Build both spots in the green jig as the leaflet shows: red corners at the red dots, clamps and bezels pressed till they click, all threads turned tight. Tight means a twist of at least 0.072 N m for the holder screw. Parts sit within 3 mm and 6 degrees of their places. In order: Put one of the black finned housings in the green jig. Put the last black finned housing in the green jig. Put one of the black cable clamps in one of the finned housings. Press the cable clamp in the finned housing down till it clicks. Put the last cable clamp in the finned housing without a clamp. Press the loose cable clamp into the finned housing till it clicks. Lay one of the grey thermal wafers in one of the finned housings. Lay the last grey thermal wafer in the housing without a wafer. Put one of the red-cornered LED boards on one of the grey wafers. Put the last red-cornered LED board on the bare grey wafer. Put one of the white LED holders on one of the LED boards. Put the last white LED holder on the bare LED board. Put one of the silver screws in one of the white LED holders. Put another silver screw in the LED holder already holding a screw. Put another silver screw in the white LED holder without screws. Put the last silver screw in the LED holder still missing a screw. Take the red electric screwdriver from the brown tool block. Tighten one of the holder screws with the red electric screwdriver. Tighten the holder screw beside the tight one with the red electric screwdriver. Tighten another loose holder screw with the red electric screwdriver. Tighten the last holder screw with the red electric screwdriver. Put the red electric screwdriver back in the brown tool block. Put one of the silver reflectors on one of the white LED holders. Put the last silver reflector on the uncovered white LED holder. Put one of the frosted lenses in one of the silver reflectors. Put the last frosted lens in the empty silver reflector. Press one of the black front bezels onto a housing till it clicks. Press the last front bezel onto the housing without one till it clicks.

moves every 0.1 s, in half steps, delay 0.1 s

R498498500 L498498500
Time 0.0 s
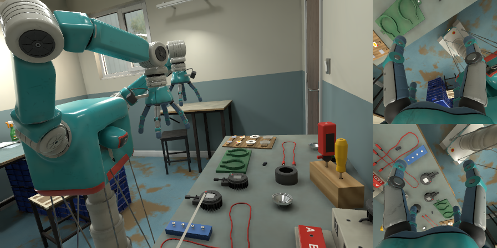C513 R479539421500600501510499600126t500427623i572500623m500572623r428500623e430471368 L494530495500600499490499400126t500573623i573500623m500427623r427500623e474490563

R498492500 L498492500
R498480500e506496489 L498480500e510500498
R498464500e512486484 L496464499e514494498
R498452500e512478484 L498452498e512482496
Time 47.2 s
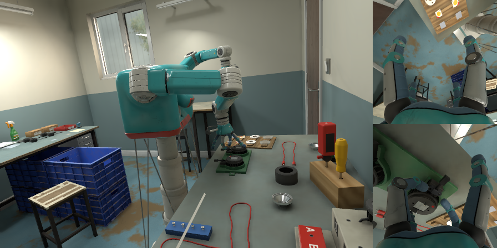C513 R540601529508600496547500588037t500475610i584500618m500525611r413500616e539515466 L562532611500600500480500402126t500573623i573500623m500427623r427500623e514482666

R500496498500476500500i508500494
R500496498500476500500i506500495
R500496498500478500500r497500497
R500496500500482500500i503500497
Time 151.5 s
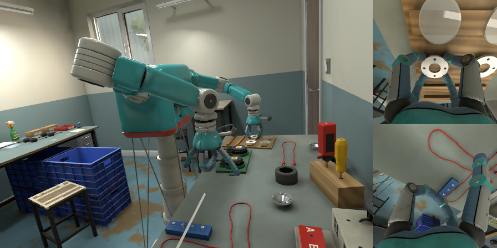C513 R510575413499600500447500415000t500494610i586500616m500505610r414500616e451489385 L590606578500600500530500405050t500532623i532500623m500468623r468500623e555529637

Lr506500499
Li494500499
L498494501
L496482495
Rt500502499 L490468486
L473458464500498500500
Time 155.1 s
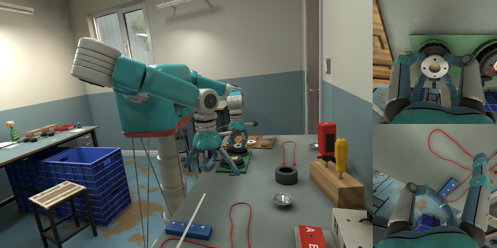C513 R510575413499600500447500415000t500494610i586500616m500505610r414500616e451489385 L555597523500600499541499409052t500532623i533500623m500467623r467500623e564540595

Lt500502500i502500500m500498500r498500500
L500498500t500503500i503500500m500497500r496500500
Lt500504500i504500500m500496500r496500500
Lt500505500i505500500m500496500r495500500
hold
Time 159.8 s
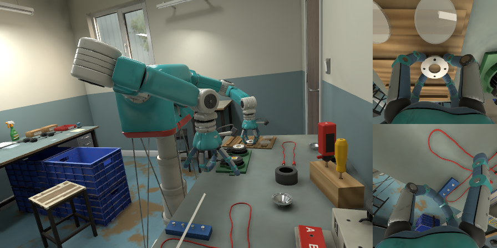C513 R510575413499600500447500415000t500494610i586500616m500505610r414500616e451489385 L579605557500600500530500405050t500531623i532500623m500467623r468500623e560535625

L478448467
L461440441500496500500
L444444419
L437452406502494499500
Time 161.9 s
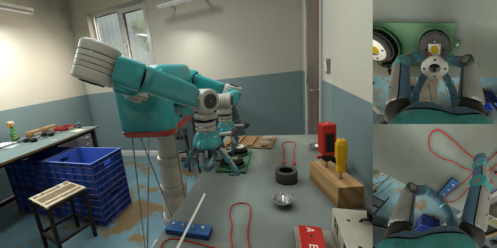C513 R510575413499600500447500415000t500494611i586500616m500505611r414500616e451489385 L537589492500600500542500409050t500531623i531500623m500467623r468500623e557537561

L524522491
L521522492
L511518497
L504512499
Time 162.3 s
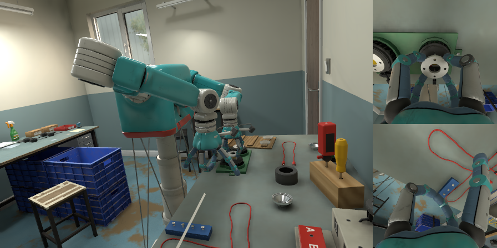C513 R510575413499600500447500415000t500494611i586500616m500505611r414500616e451489385 L542594490500600500542500409050t500531623i531500623m500467623r468500623e557538561

L500510500i494499499m500508498r507499499
Rm500497498 L498510501
hold
L500500500
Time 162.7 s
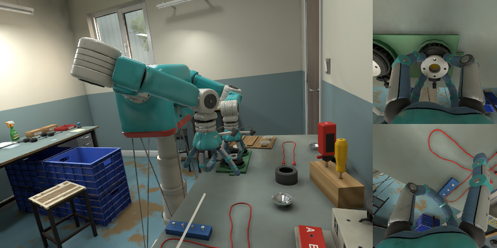C513 R510575413499600500447500415000t500494611i586500616m500505610r414500616e451489385 L542597490500600500542500409050t500531623i532500623m500468623r468500623e556539561

hold
L500498500500500500500
Lt500496499i495499499m500506499r505499499
Lt500499500i498500500m500502500r502500500
L498498501500500500500t500501500i501500500m500499500r499500500
Lt500502500i502500500m500498500r498500500
Lt500503500i504500500m500497500r496500500
Lt500504500i505500500m500496500r495500500
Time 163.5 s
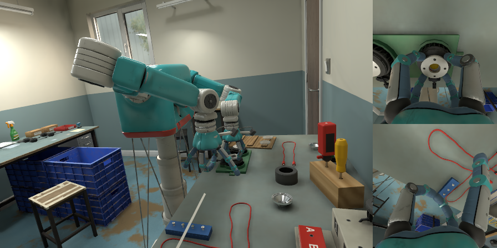C513 R510575413499600500447500415000t500494611i586500616m500504610r414500616e451489385 L542597490500600500541500409054t500533623i533500623m500466623r467500623e556539561

Lt500505500i507500500m500496500r494500500
Lt500504500
L500498500t500503500i502500500r498500500
hold
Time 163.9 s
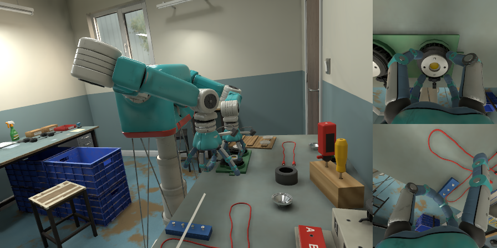C513 R510575413499600500447500415000t500494611i586500616m500504610r414500616e451489385 L542597490500600500541500409063t500538623i539500623m500462623r461500623e556539561

hold
hold
R486506494500506500500t500500499i501500499m500499499r499500499 L499482504
R469516486500512500500t500495500i505500496m500505500r495500497 L502464514
R448530478500520500500t500490501i509500493m500512501r492500494 L508452541
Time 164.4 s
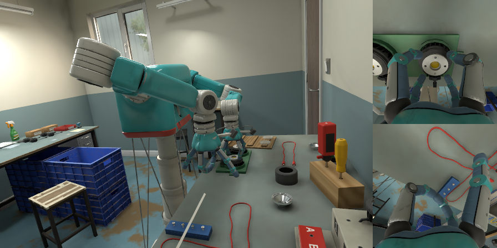C513 R507576411499600500444500417000t500493610i587500616m500505610r413500615e449488385 L543594491500600500542500409063t500539623i539500623m500462623r461500623e557537562

R431544471499528498500t500489501i509500493m500513501r491500493 L513450573
R421558465499534498500 L521452598e536492592
R416566463498534501500 L522454610
R420568463498532501500t500499500m500502500 L524460616
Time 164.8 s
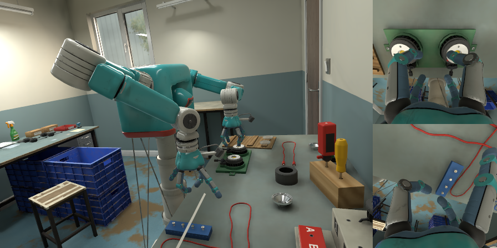C513 R493587405500600500428500431021t500483611i595500609m500517611r404500609e440488386 L546585507500600500541499409063t500539623i539500623m500462623r461500623e563535574

R433564470499528498500i501500499 L525464620
R456552480499518498500t500501500 L525466620
R476536488500510500500m500499500 L526470622
R491518497 L526472622
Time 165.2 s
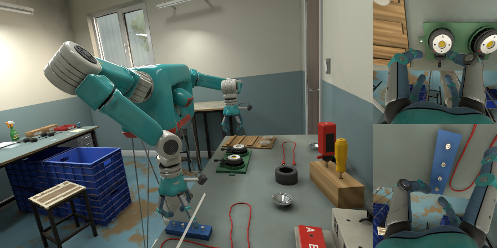C513 R481600399500600500417500444022t500482611i596500609m500518611r404500609e437489386 L552577533500600499541499409063t500539623i539500623m500462623r461500623e567531600

L526474622
L525478620
L525480620
L526482622501500502500
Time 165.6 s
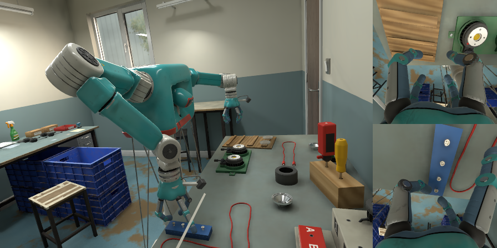C513 R481602399500600500417500445020t500483611i596500608m500517611r404500609e438491386 L558572563500600500541500409063t500539623i539500623m500462623r461500623e559521635

L528484623
L526488624
L525492620
L525500612
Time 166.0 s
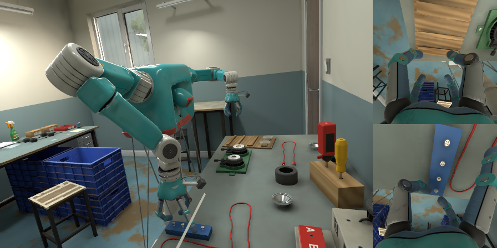C513 R481602399500600500417500445020t500483611i596500608m500517611r404500609e438491386 L564570589500600500541500409063t500539623i539500623m500462623r461500623e541507657

L520510596
L513518565
L508520535
L505512515
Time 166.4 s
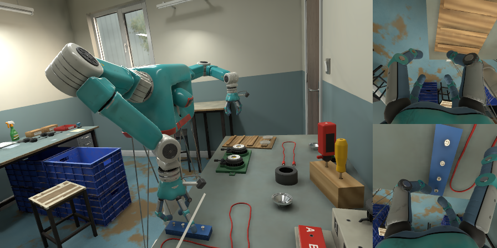C513 R481602399500600500417500445020t500483611i596500608m500517611r404500609e438491386 L567573604500600500541500409063t500539623i539500623m500462623r461500623e531500663

hold
L498498501
hold
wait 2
R491510498
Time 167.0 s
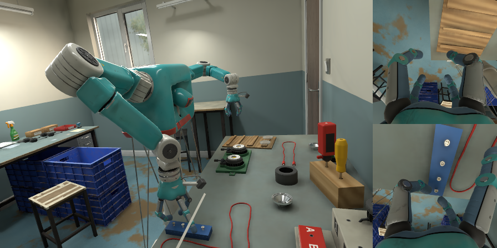C513 R481602399500600500417500445020t500483611i596500608m500517611r404500609e438491386 L568574605500600500541500409063t500539623i539500623m500462623r461500623e531500663

R485524500
R487530500498500501500
R496526499
R500514500
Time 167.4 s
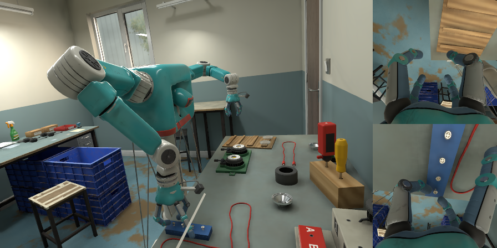C513 R479606399500600500417500445020t500483611i596500608m500517611r404500609e439493385 L568574605500600500541500409063t500539623i539500623m500462623r461500623e531500663

hold
R498498501 L498498501
Rt500504500m500496500
Rt500505500m500495500
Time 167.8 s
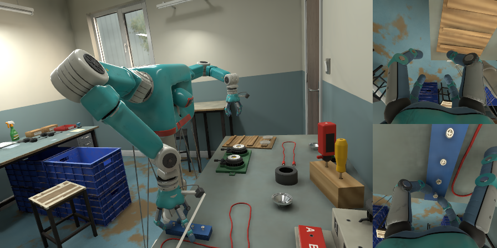C513 R479608399500600499417500445020t500483611i596500608m500517611r404500609e440494385 L568574605500600500541500409063t500539623i539500623m500462623r461500623e531500663

Rt500505500m500495500
Rt500505500m500495500
Rt500505500m500495500
Rt500505500m500495500
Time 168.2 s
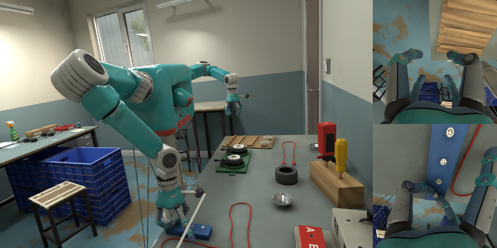C513 R479608399500600499417500445008t500489611i596500608m500511611r404500609e440494385 L568574605500600500541500409063t500539623i539500623m500462623r461500623e531500663

Rt500501499m500499499
Ri498500502m500498498r501500501
Rr502500501
Ri497500503r502500502
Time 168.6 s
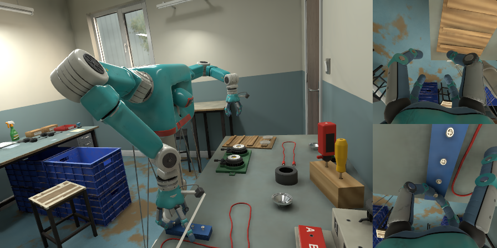C513 R479608399500600499417500445006t500491611i596500608m500510612r404500609e440494385 L568574605500600500541500409063t500539623i539500623m500462623r461500623e531500663

Ri497500503
Rr502500502
Ri499500501r501500501
R500496500
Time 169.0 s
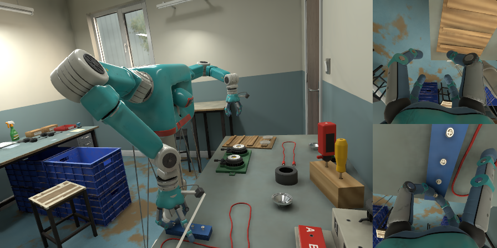C513 R479608399500600499417500445006t500490611i593500611m500510611r406500610e440494385 L568574605500600500541500409063t500539623i539500623m500462623r461500623e531500663

R501482502
R504466507500496500500
R519456528500488500500
R534456552500478500500
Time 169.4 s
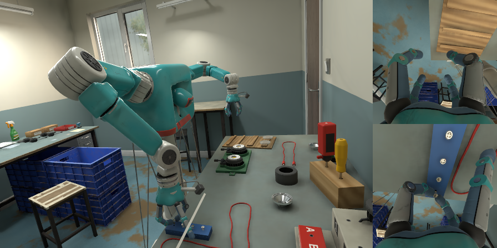C513 R480604400500600499418499443006t500490611i593500612m500510611r406500611e438492386 L568574605500600500541500409063t500539623i539500623m500462623r461500623e531500663

R552458576500466500500
R563462594500458500500e564518489
R570468600500456500500
R571472600500454500500
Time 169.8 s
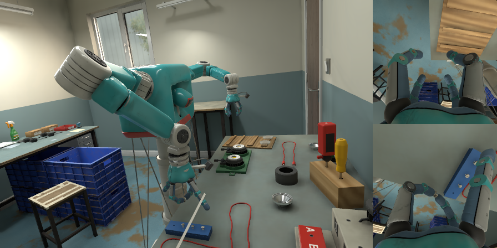C513 R489596415500600499433500426006t500490611i593500612m500510611r406500611e445493384 L568574605500600500541500409063t500539623i539500623m500462623r461500623e531500663

R568478603502454501500
R570480602502454499500e628534516
R571482604500454500500e636530528
R571484604500454500500e638526544
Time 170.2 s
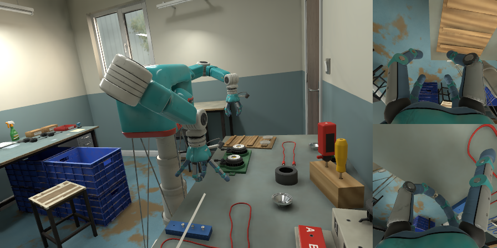C513 R505591437500600500462500408006t500490611i593500612m500510611r406500611e470501385 L568574605500600500541500409063t500539623i539500623m500462623r461500623e531500664

R571488604500454500500e633524561
R571488604500456500500e623516570
R569492605502454499500
R571494604502454499500
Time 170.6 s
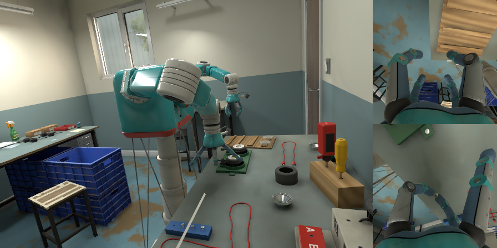C513 R522588462500600499500499400006t500490611i593500612m500510611r406500611e504506401 L568574605500600500541500409063t500539623i539500623m500462623r461500623e531500664

R571500604500454500500
R570502602500454500500
R562510594500458500500
R553518580501464498500
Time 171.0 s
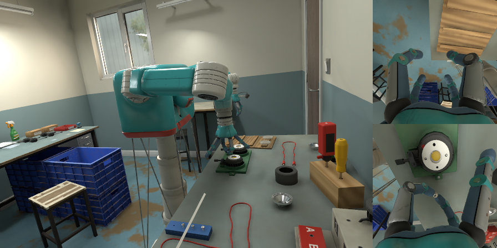C513 R535589482500600499530500405006t500490611i593500612m500510611r406500611e518509417 L568574605500600500541500409063t500539623i539500623m500462623r461500623e531500663

R535522554501476498500
R517522528502488499500
R505514511500496500500
hold
